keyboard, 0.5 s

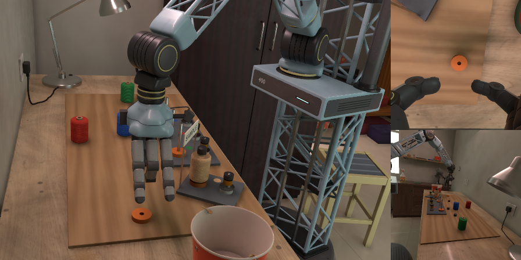R -63 491 832, 0 100 -2, 26 -2 -97, 49, tips 0 -37 158, 30 123 159, 0 35 160, -30 118 163. Camera 623, 4 41 91, 99 -11 0

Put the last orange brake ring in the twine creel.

> a1 f37 s6 ring 0 -1 1
